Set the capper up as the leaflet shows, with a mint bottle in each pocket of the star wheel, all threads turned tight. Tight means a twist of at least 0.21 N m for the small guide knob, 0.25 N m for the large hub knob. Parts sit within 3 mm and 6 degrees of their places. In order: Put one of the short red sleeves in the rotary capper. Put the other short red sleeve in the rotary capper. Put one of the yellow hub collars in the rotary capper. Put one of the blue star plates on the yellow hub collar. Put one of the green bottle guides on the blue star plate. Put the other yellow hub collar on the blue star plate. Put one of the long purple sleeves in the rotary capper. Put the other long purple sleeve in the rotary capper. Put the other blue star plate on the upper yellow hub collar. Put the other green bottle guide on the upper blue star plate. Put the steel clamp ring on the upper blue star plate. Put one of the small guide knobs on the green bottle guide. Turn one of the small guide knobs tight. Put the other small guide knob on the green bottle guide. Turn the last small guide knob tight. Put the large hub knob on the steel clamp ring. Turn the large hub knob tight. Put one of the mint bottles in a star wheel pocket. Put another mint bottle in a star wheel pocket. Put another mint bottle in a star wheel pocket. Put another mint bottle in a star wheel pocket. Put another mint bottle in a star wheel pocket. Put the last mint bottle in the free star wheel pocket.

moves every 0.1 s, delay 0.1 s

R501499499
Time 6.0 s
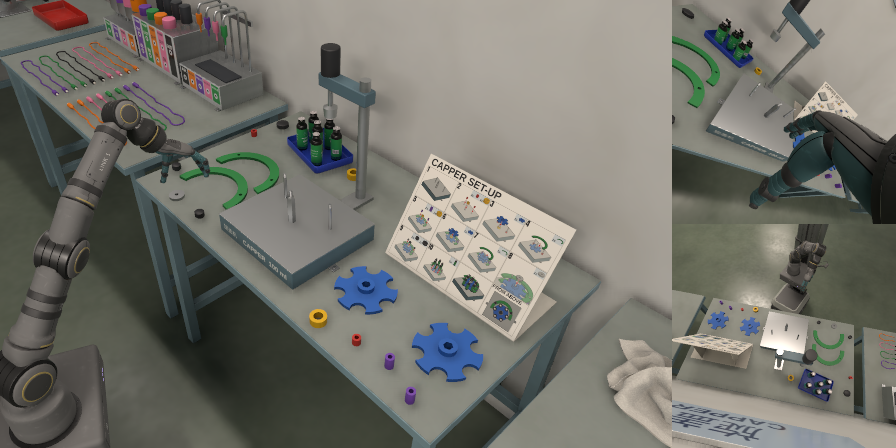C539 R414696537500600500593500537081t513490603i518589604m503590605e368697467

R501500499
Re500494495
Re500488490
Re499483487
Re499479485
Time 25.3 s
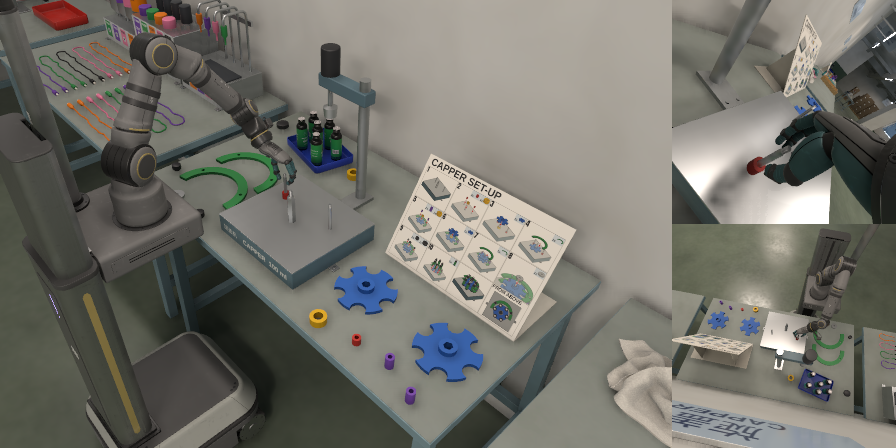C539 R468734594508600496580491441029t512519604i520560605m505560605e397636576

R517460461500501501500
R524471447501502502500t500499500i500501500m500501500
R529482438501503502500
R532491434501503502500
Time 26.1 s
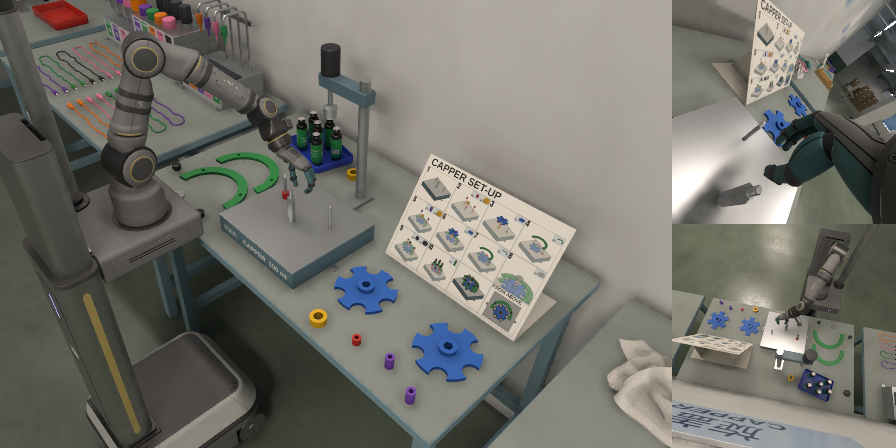C539 R484721560504600498577495437031t512518604i520561605m505561605e397630559

R533514435500504501500
R533516435501504501500m500501500
R532518435501504500500
R530520435501504500500t500499500
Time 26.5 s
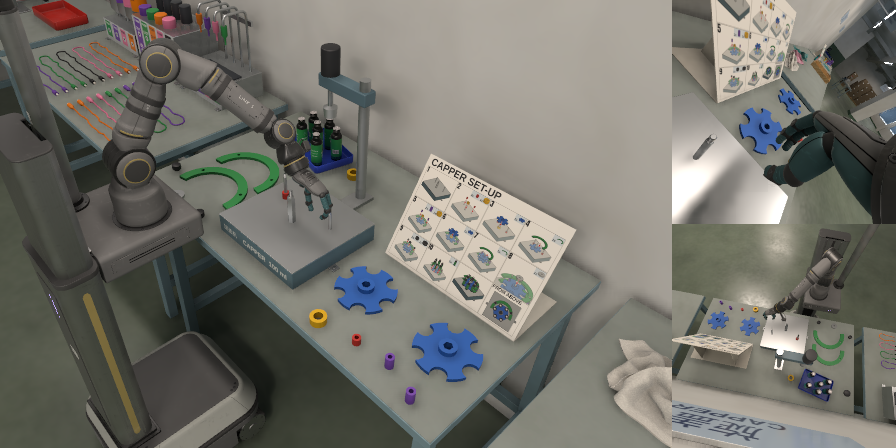C539 R495725539502600498574497433032t512517604i520562605m505562605e407633559

R528522435501504500500
R527523435
R526524434500503500500
R525525434500502500500i500501500
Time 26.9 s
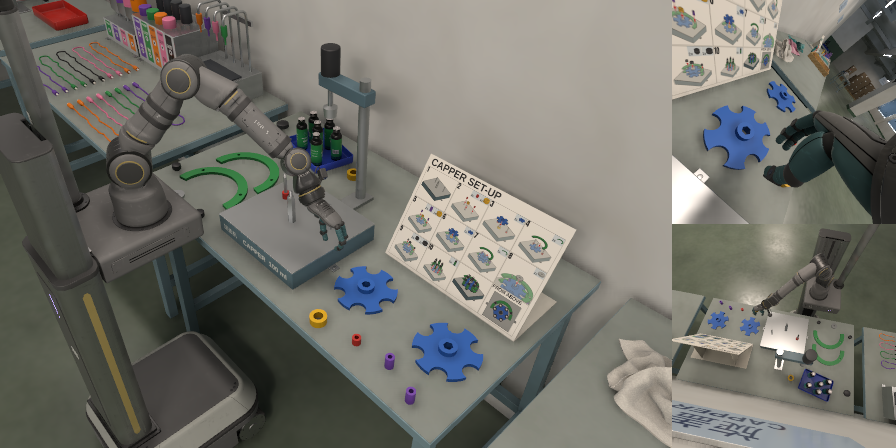C539 R505732518502600499572498430033t512517604i520562605m505562605e420640554

R523526435501502501500
R522528436
R522529436
R521532437500501500500t501499500m500501500
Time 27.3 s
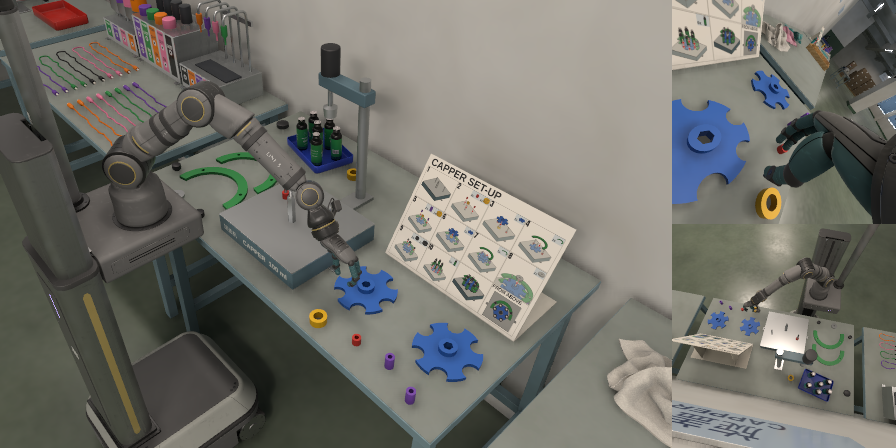C539 R513741496500600500570499429033t512517604i520563605m505562605e431650541

R520535440500501500500
R517536449
R512535462
R508527477
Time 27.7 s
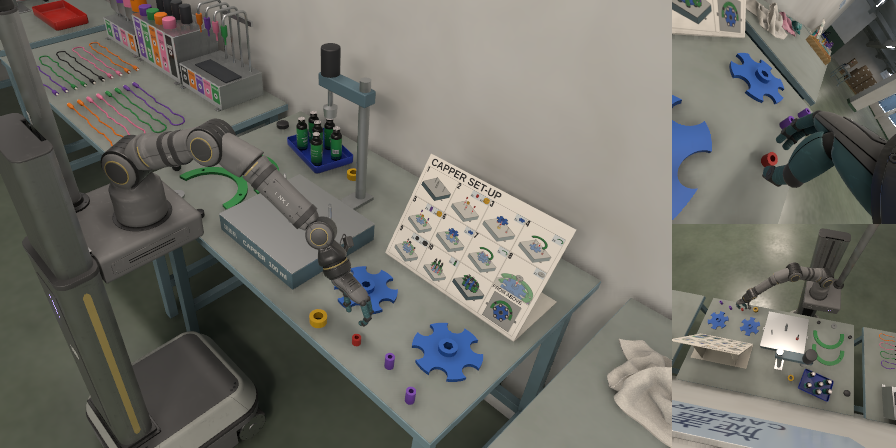C539 R519752477499600500569500428034t513516604i520563605m505563605e437666526

R504517489
hold
R501501500500500500500
hold
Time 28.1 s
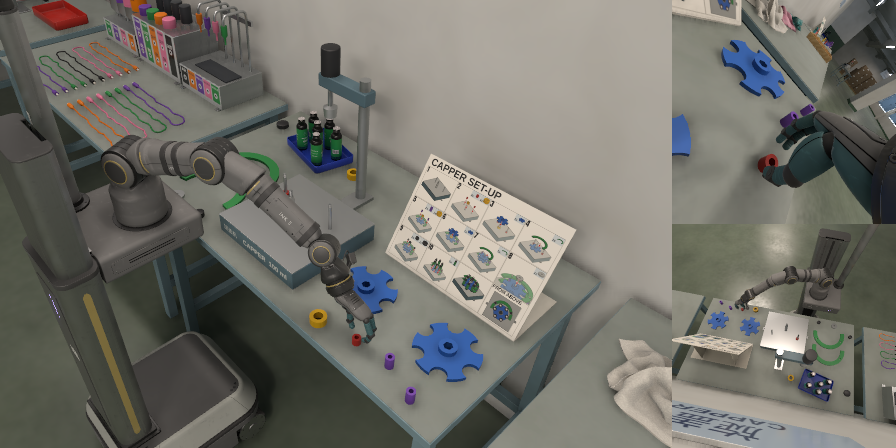C539 R521758472500600500569500428035t513516604i520563605m505563605e439674521

R500499502
R499500501
R497503500
R496507499t500502500i500498500m500498500
R496511499t500504500
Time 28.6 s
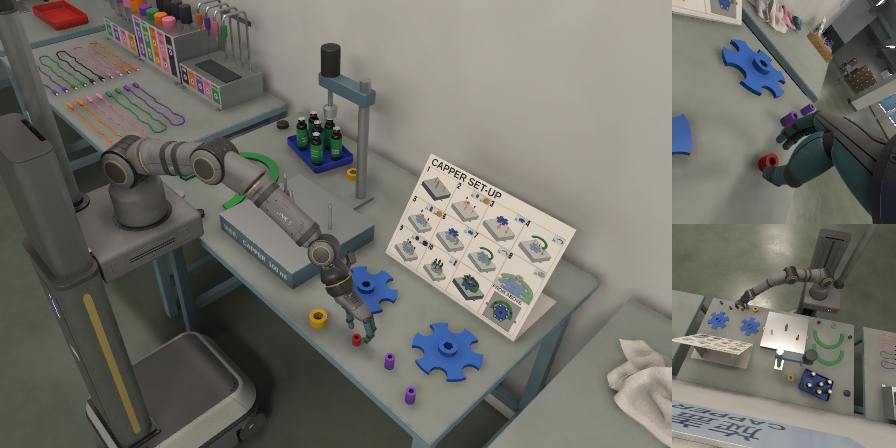C539 R520759472500600500569500428035t513516604i520563605m505563605e439674521

R497514500t500502500i500498500m500498500
R499512500t500504500i500495500m500495500
R500508500t500504500i500495500m500495500
R500504500i500495500m500495500
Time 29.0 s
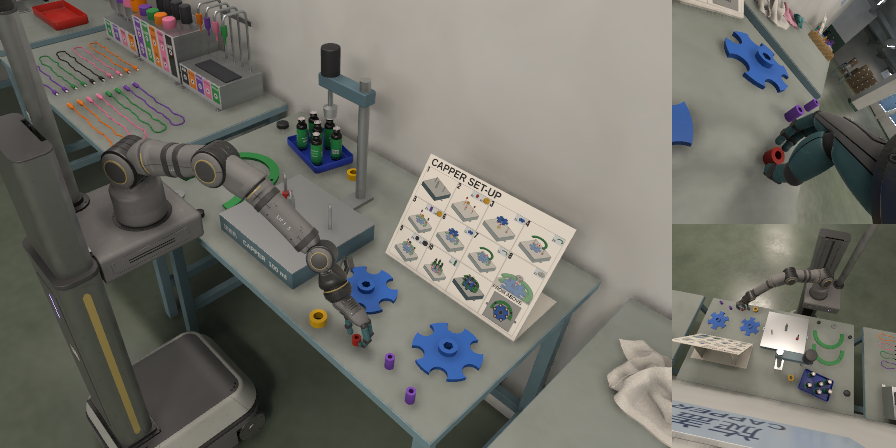C539 R519763472500600500569500428027t513520604i520559605m505559605e439676521

Rt500504500i500495500m500495500
R500500501t499504500i500495500m500495500
Ri500495500m500495500
Rt500499500i500494500m500499500
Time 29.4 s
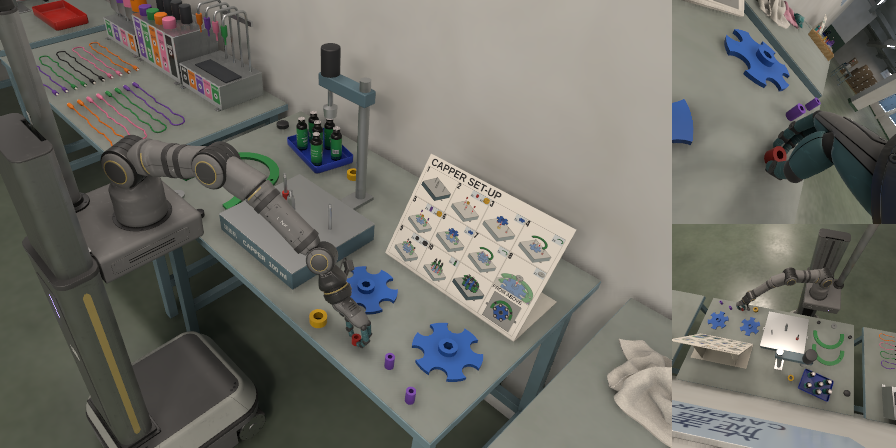C539 R519764472500600500569500428018t513523605i520553606m505554606e439677521

Rt501506498i499498499m500497498
Rt502514496i499496498m500494497
Rt502517495i499495498m500493497
Rt501512497i499495498m500495498
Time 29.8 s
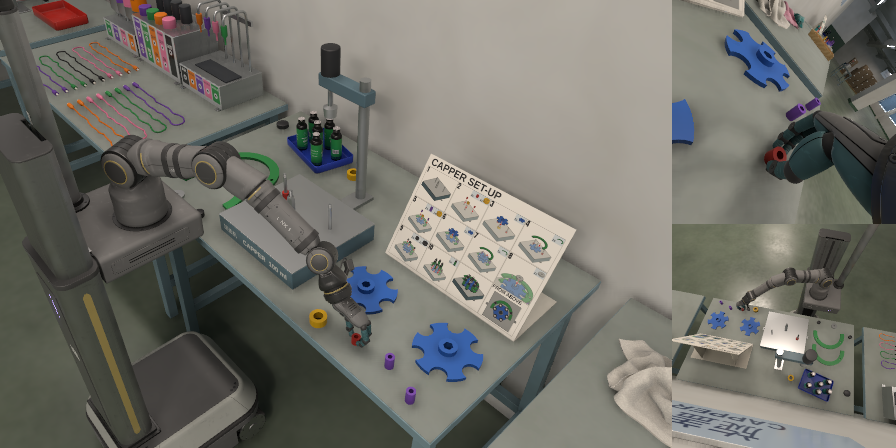C539 R519764472500600500569500428015t513524604i520552605m506552605e439677521

hold
R500500501t501512497m499494498
R500500502
Rt501513496
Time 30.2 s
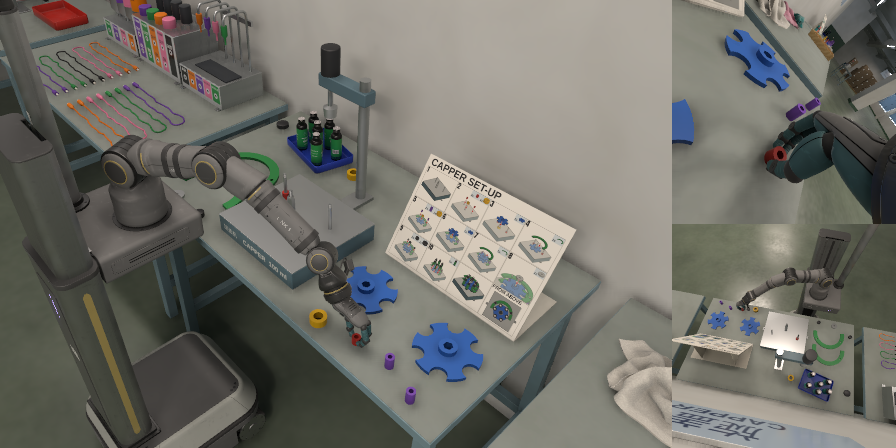C539 R519764472500600500569500428015t513524604i520552605m506553605e439677521

Ri499494498
hold
Rt501513496i499493498m500493497
hold
R499495503t501514496
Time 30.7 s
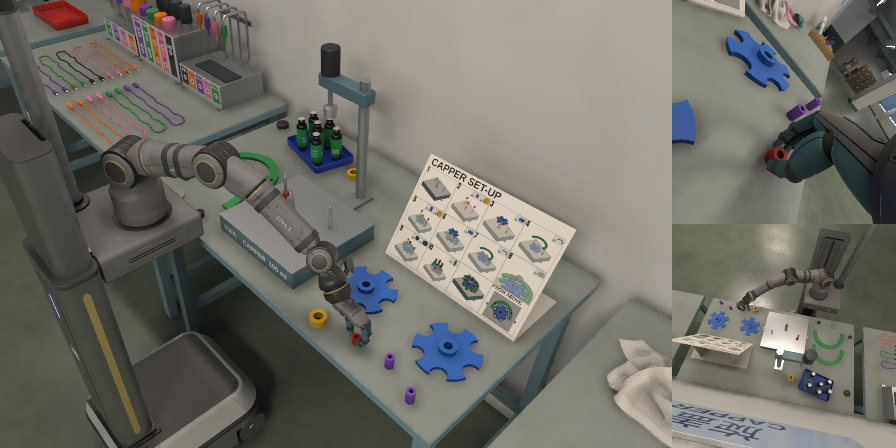C539 R519764472500600500569500428015t513525604i520552605m505553605e439677521

R498486507500501500500
R497478519500502500500
R494472534m500492497e496464524
R492471548500502500500t501515495i499492497
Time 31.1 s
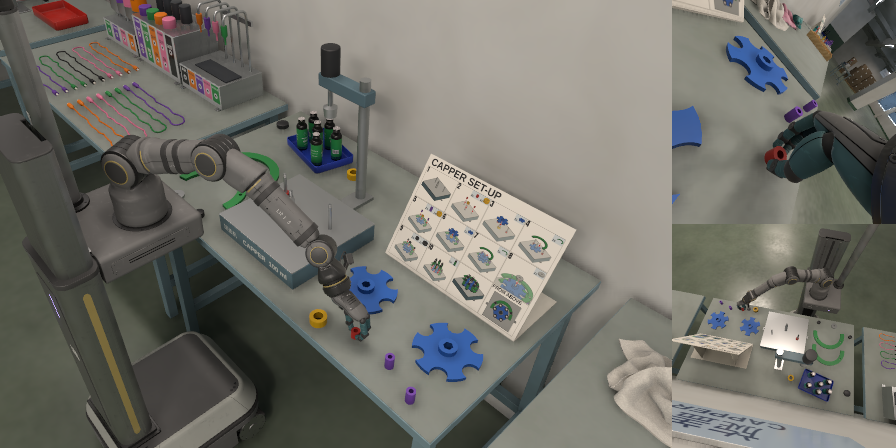C539 R519759476500600500569500427015t513525604i520552605m505552605e439673523

R490470556500502500500
R489470559500502500500t502516495
R489469561
R490469560500502501500
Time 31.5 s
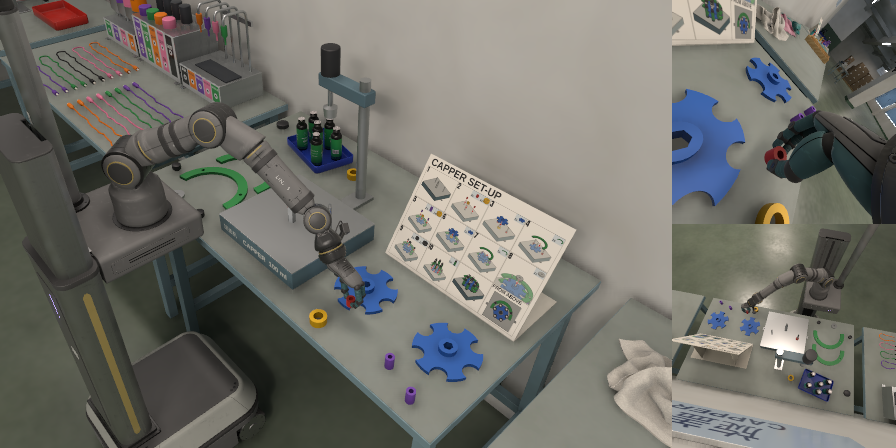C539 R515750493501600500567499426014t513525604i521551605m505552605e437660535

R491468560
R491468559
R490468559
R490470560
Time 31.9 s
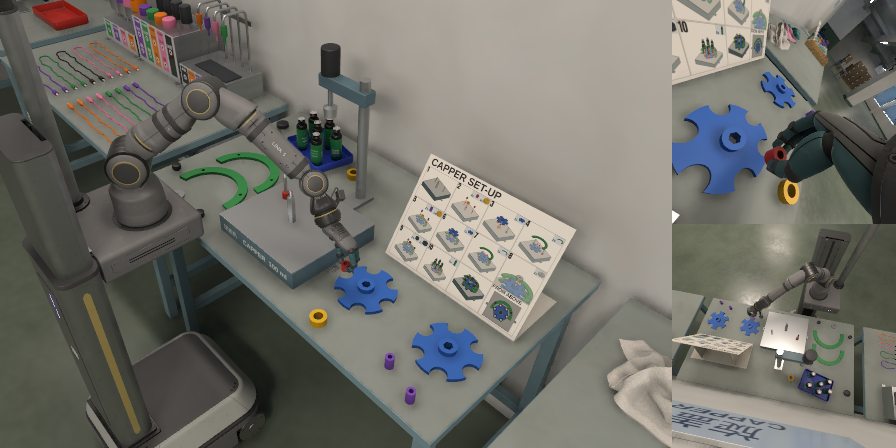C539 R512739513500600500566500425014t513525604i521551605m505552605e431650549

R489472561
R488475562500499500500
R486478562500498500500e476483518
R485481562500497500500e477485515
